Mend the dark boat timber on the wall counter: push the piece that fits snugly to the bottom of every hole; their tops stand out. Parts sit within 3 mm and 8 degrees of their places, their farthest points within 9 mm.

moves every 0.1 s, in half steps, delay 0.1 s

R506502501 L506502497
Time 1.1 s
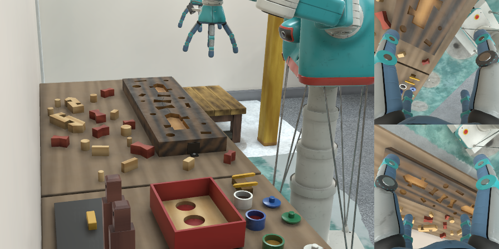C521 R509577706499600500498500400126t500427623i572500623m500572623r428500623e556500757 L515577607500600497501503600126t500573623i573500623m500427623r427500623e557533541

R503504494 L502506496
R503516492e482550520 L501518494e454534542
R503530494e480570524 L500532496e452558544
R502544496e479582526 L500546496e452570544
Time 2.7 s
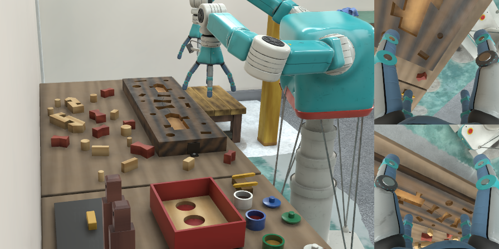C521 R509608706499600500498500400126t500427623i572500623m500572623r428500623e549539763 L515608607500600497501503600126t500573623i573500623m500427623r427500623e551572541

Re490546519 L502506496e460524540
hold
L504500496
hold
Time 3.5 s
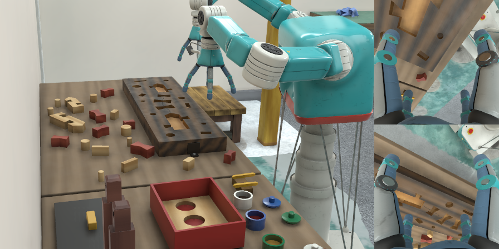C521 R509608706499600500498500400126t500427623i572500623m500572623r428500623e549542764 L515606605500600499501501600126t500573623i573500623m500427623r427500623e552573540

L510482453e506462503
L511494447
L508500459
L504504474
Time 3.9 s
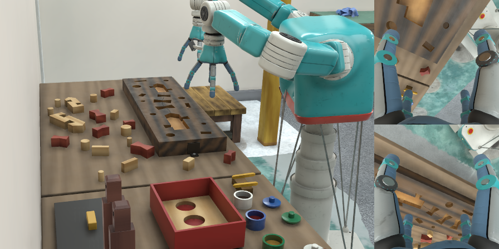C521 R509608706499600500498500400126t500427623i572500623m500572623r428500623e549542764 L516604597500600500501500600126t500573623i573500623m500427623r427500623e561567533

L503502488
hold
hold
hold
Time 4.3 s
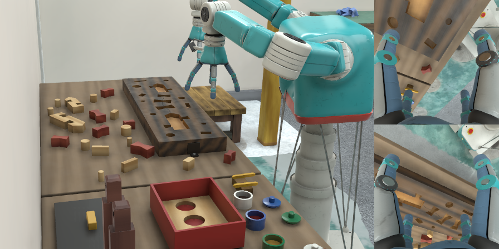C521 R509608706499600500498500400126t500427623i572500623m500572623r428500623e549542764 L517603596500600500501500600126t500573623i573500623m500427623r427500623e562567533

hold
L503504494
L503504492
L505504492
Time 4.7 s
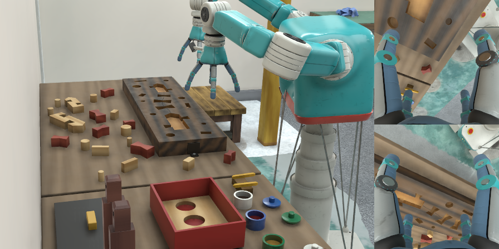C521 R509608706499600500498500400126t500427623i572500623m500572623r428500623e549542764 L517604596500600500501500600126t500573623i573500623m500427623r427500623e562567533

hold
L503504494
hold
hold
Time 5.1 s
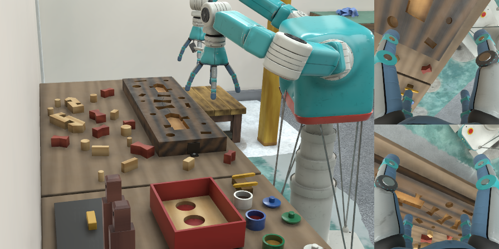C521 R509608706499600500498500400126t500427623i572500623m500572623r428500623e549542764 L517604596500600500501500600126t500573623i573500623m500427623r427500623e562567532

B502500504
B506500512
B512500526
R499504492 B517501540
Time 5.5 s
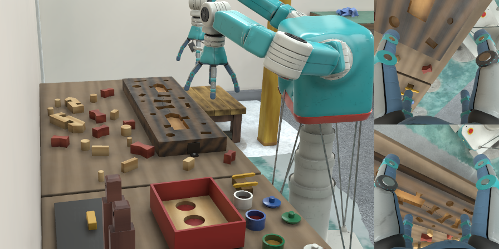C521 R505608703499600500500500400126t500427623i572500623m500572623r428500623e543542762 L516604594499600500499500600126t500573623i573500623m500427623r427500623e563567531

R499502490 L501506492 B522503551
B526505559
L508494505 B530508568
R490504495 B535513545
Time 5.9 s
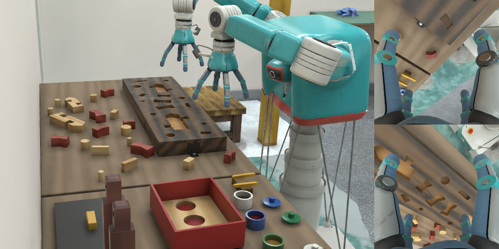C521 R493606679497600499522500403126t500427623i572500623m500572623r428500623e512542745 L527602575497600500477500597126t500573623i573500623m500427623r427500623e579567524

B539513545
R481512492502500498500 B541509550
B540511553
R508494499 B539514548
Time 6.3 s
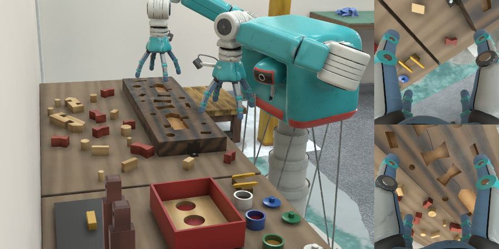C521 R472608648499600500542500409126t500427623i572500623m500572623r428500623e479544716 L527603553499600500457500590126t500573623i573500623m500427623r427500623e591568517

B538515550
B536516551
B533518542
B530520532
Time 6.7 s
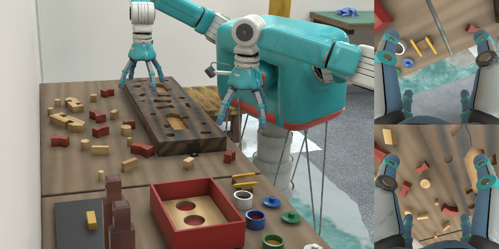C521 R462608617499600500560500420126t500427623i572500623m500572623r428500623e456544686 L536604536499600500439500579126t500573623i573500623m500427623r427500623e606568514

B526522523
L502502498 B522523514
B517524503
B511525491
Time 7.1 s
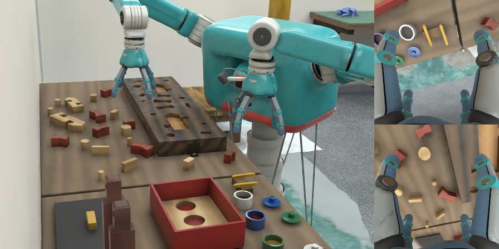C521 R459609600499600500569500427126t500427623i572500623m500572623r428500623e445544668 L541604527500600500431500572126t500573623i573500623m500427623r427500623e614568514

R504498502 L504500502
L502500502
hold
hold
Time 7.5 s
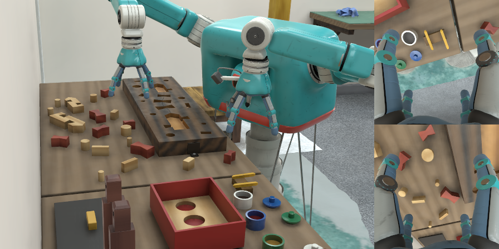C521 R457608604499600499566500425126t500427623i572500623m500572623r428500623e446544672 L537604528499600500433500574126t500573623i573500623m500427623r427500623e609568512

hold
hold
R487504505500492500500t500508500i492500500m500492500r508500500 B500500500
R471510513500484498500t500512500i488500500m500488500r512500500
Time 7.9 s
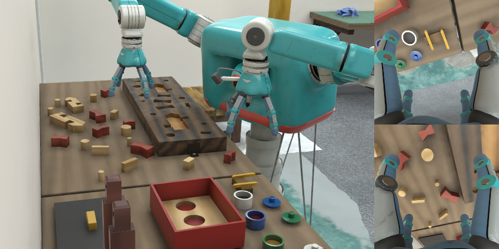C521 R456609604499600500568500426126t500429623i570500624m500570624r430500624e446544673 L537604528500600500433500575126t500573623i573500623m500427623r427500623e609568512

R456516522500476498500t500511500i489500500m500489500r511500500
R437522524500470500500t500508499i492500499m500492499r508500499
R427528529502466500500t500505502i488500502m500488502r512500502
R425526533500462500500t500496500i499500500m500499500r501500500
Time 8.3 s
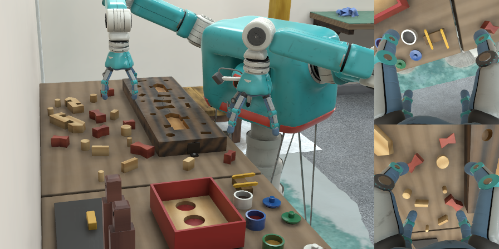C521 R443613609500600500582500442101t500442624i557500624m500556624r444500624e442549679 L537604528500600500433500574126t500573623i573500623m500427623r427500623e609568512

R422528535500460500500t500499499i500500499m500500499r500500499
R421532533500460500500t500501499i502500499
R421534533500460500500t500506500i493500500m500493500r507500500
R423532533500460502500t500503500i501500500m500501500r499500500
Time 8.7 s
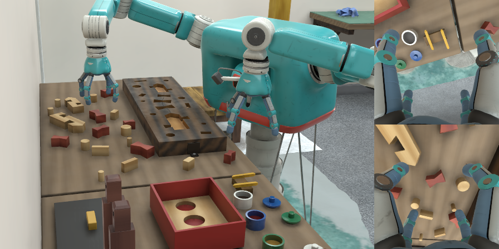C521 R425620617501600500595499469099t500442623i555500623m500555623r445500623e438556686 L537604528499600500433500574126t500573623i573500623m500427623r427500623e609568512

R425534531500460502500t500501500
R425536529500462500500
R435534526500466500500
R450528521500474502500
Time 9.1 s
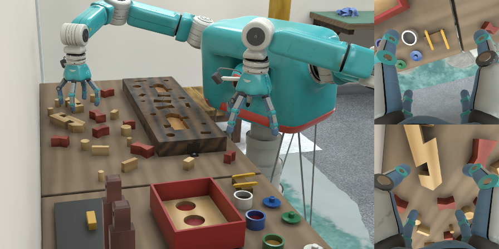C521 R409628623501600500600499495099t500444623i556500623m500556623r444500623e436562688 L537604528499600500433500574126t500573623i573500623m500427623r427500623e609568512

R466518515500482502500
R481510508500488500500
R494506501
hold
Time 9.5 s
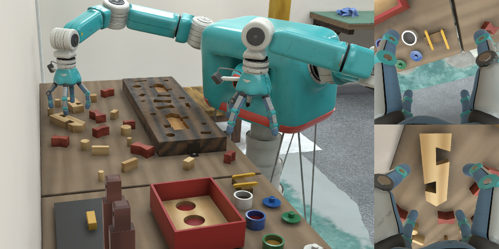C521 R404631626500600500600500505100t500444623i557500623m500557623r443500623e436565688 L537604528499600500433500574126t500573623i573500623m500427623r427500623e609568512

hold
R504498500
R502502500t500505500i497500500m500496500r504500500
R502520500i496500500m500495500r505500500
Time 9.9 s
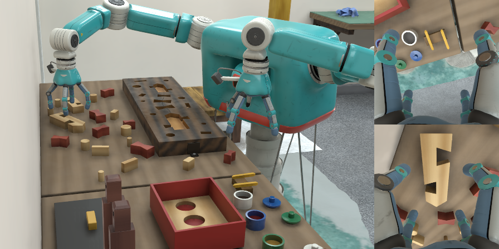C521 R404631626500600500600500505098t500445623i556500623m500556623r444500623e436565688 L537604528499600500433500574126t500573623i573500623m500427623r427500623e609568512

R502538500i496500500e497514506
R502546500t500502500i496500500m500495500r505500500
R502544500500500502500i496500500m500495500r505500500
R504534500t500502500i496500500m500495500r505500500
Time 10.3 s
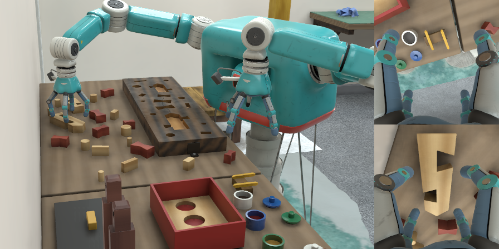C521 R403640626500600500600500505088t500449623i551500623m500550623r450500623e435568687 L537604528499600500433500574126t500573623i573500623m500427623r427500623e609568512

R504520500t500502500i495500500m500495500r505500500
Rt500503500i495500500m500495500r505500500
Rt500503500i495500500m500495500r505500500
Rt500503500i495500500m500495500r505500500
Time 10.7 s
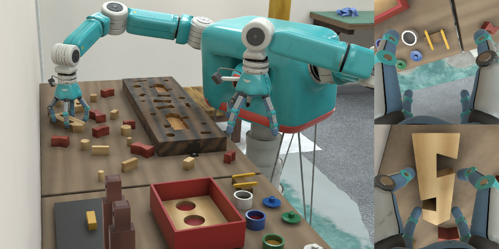C521 R404643626500600500600500505079t500452623i546500623m500544623r456500623e435569687 L537604528499600500433500574126t500573623i573500623m500427623r427500623e609568512

Rt500503500i495500500m500495500r505500500
Rt500504500i495500500m500495500r505500500
Rt500504500i495500500m500501500r499500500
Rt500505500i495500500m500501500r499500500
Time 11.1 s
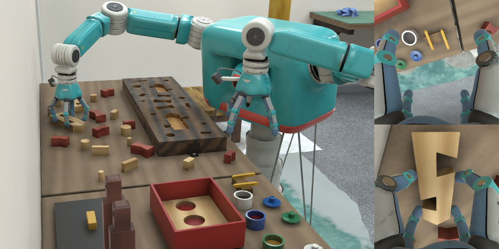C521 R404643626500600500600500505073t500456623i541500623m500542623r458500623e435569687 L537604528499600500433500574126t500573623i573500623m500427623r427500623e609568512

R502500498t500502500i500500499
Rt500514497i481500495m500478495r522500495
Rt500527492i462500485m500459484r540500485
Rt500537484i451500472m500450472r550500473
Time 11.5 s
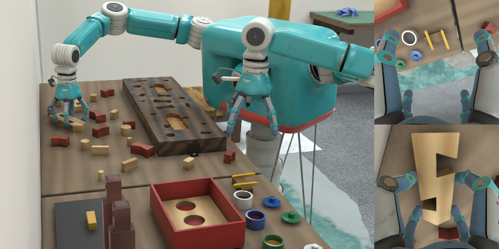C521 R403643626500600500600500505067t500459623i539500623m500539623r460500623e435569687 L537604528499600500433500574126t500573623i573500623m500427623r427500623e609568512

Ri452500473r548500474
R504498500t500535485
R506496499i453500474m500452473
Rm500453473
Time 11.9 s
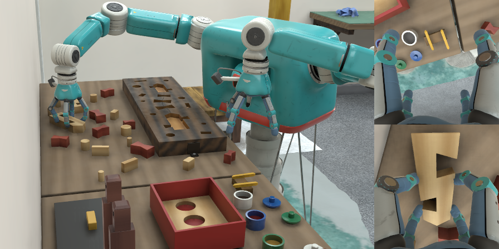C521 R404643626500600500600500505065t500460622i538500622m500539623r461500623e435569687 L537604528499600500433500574126t500573623i573500623m500427623r427500623e609568512

hold
hold
R504478500
R506456501500498500500
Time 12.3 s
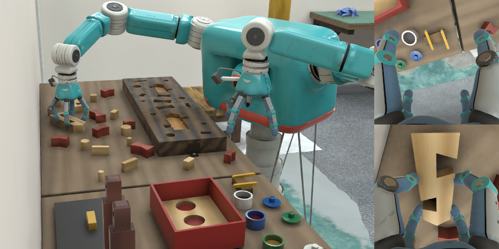C521 R404641626500600500600500505065t500460622i538500622m500539623r461500623e435568688 L537604528500600500433500574126t500573623i573500623m500427623r427500623e609568512

R516434498500488500500
R532426497500474500500
R555440495500456500500
R573462493500440500500
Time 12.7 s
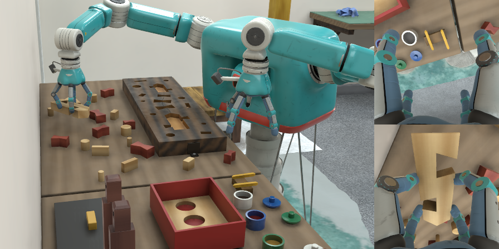C521 R410628625500600500597501524065t500460622i538500622m500539623r461500623e436562691 L537604528499600500433500574126t500573623i573500623m500427623r427500623e609568512

R581478492500434500500
R581488492500434498500
R581494492500432498500
R581498494500432500500e503492514
